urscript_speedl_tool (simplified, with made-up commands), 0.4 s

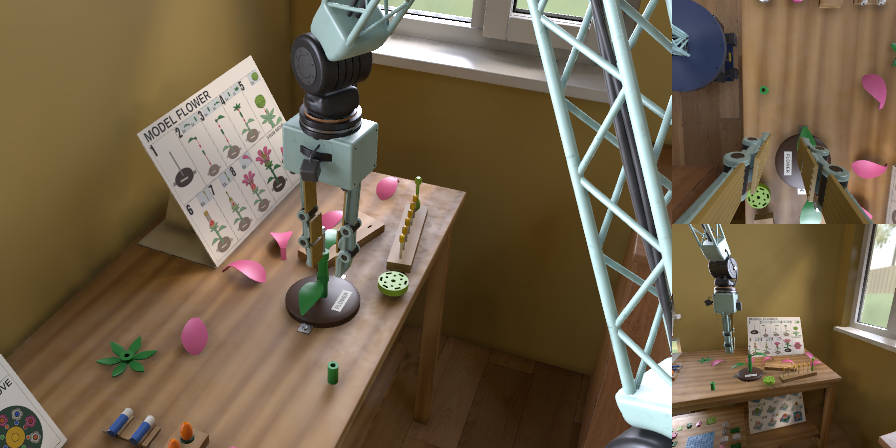R -3 752 1005, 0 100 2, -87 -1 50, 40. Base. Camera 943, 1 57 82, 100 -1 0

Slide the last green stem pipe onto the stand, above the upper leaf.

speedl(in_tool([0.144, -0.106, 0.158, 0.00, -0.01, 0.26]), a=5)
rq_move(197)
set_base([0.000, 0.000, 0.000])
